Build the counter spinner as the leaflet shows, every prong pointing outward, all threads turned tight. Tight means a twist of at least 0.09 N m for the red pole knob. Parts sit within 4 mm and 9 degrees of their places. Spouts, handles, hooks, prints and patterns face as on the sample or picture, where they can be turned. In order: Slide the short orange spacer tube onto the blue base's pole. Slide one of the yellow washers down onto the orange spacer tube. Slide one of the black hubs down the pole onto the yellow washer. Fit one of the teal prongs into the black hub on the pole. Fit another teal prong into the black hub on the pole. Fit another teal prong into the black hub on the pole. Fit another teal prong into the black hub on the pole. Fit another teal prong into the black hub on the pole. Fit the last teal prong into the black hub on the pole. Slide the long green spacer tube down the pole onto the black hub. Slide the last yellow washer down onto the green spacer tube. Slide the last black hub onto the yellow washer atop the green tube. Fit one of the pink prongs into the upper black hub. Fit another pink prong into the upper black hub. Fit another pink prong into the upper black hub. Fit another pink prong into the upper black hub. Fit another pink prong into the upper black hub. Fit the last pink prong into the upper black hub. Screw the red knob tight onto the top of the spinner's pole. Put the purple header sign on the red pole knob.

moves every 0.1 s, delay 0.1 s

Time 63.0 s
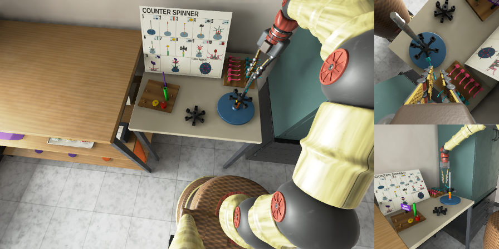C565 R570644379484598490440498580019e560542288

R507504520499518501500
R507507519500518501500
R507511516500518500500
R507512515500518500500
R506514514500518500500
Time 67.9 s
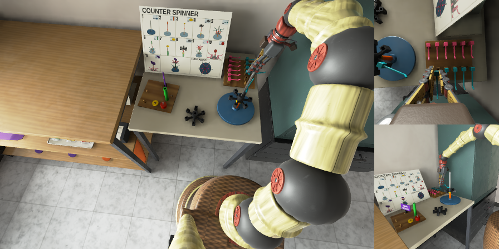C565 R578656398480598502512500599012e567552302

R486465462500499498500
R485469457
R488478453499499499500
R492487450499499498500
R495498449
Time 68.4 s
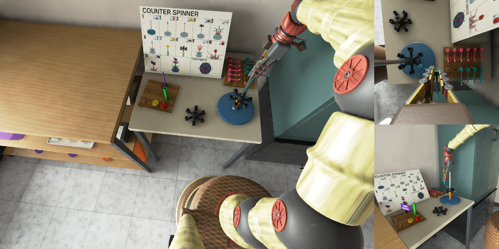C565 R572641377483598503511499599012e560538281

R497506452
R499511461
R501511472
R501508484
R500504492
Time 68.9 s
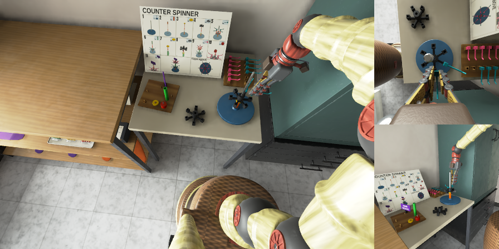C565 R571645357483599503511499599012e557533264

R500501497
hold
hold
R501498499
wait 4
R500499499500499499500
R500500499501499499500
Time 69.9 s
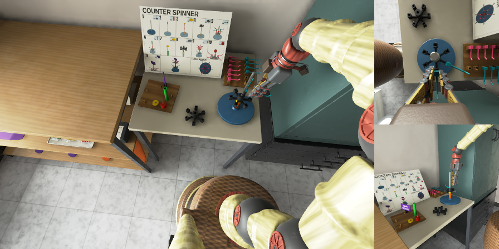C565 R571646356483599502511500599012e556533263

R500501499502499500500
R501502498502499500500
R501505498502499500500
R501507498
R501509498
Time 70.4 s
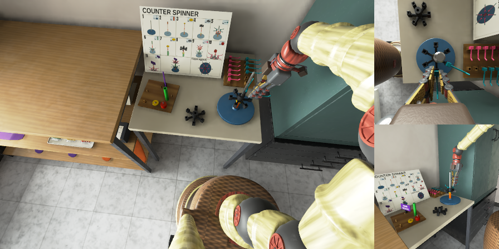C565 R571648356484599504509497600012e556533263

R500511498
R500513497
R500513497
R501515497
R500519497
